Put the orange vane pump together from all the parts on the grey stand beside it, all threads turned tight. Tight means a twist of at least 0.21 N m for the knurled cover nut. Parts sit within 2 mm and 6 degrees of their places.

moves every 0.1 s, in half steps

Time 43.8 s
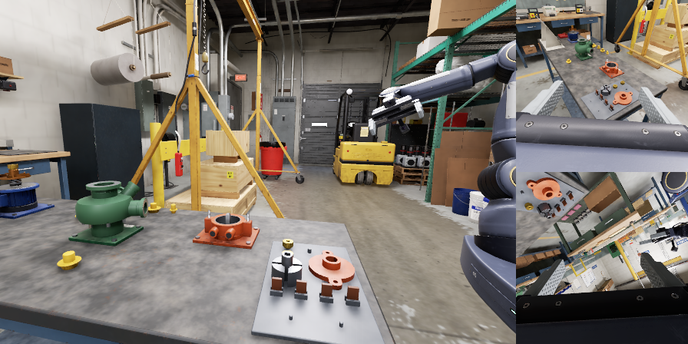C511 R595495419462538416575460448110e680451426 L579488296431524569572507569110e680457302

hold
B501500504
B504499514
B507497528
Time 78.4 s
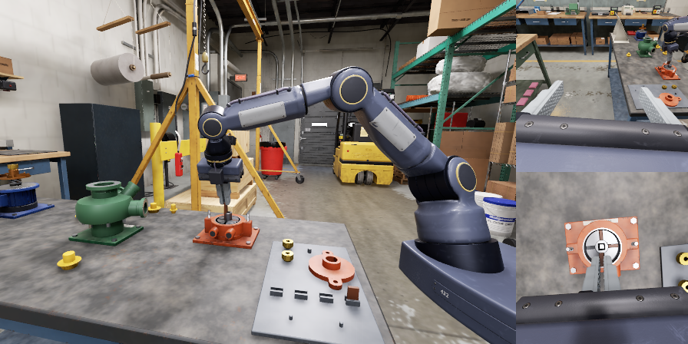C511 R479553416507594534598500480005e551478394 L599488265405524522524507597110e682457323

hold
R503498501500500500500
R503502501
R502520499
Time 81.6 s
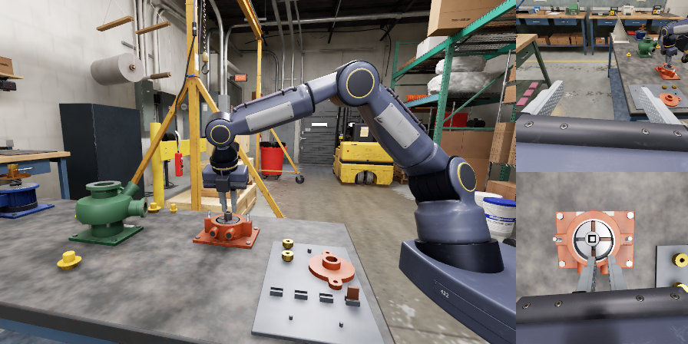C511 R484556410504595532600498492016e553475393 L599488265405524522524507597110e682457323

R578486420489446493500e571430510
R584498414488442491500
R584506414488442491500
R588506412488440491500
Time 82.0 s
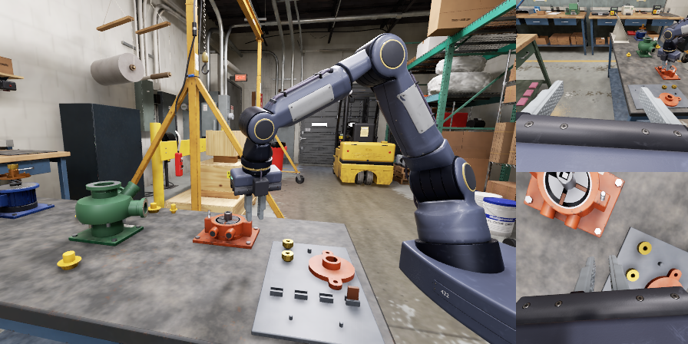C511 R502556392498597524593493535019e568462395 L599488265406524522524507597110e682457323

R588504412486440492500
R588504409486440492500
R588506412488442491500
R586506413488442491500
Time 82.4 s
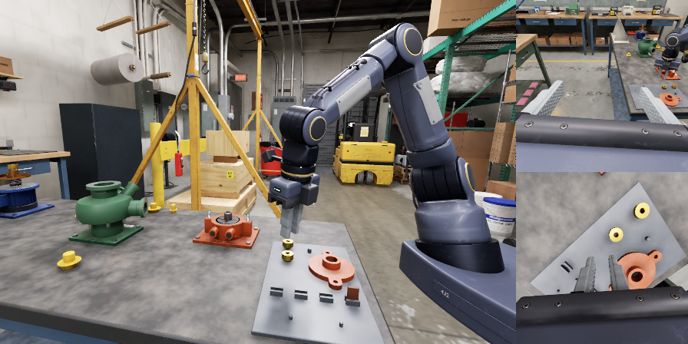C511 R521557373495599513568493573019e578455398 L599488265405524522524507597110e682457323

R586504413488442491500
R588504412488442491500
R587510415488442491500
R580518423488446491500
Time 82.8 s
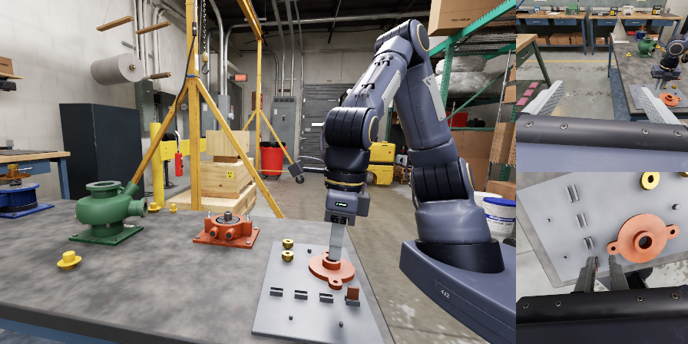C511 R539559354498600503530498595019e582453399 L599488265405524522524507597110e682457323

R552534449492466493500
R526546473496484498500
R508532493499496498500
hold
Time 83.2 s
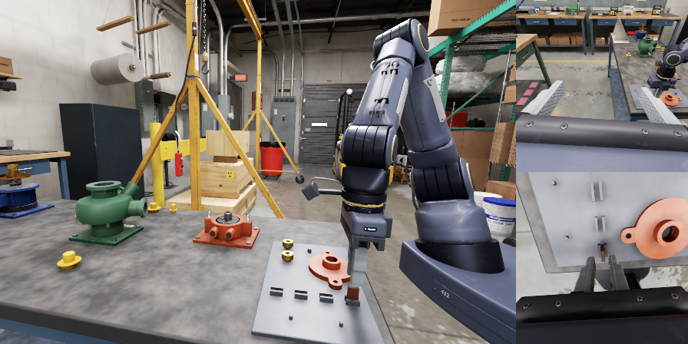C511 R544566348500600501518499598019e579455395 L599488265405524522524507597110e682457323

hold
hold
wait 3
R499500503
hold
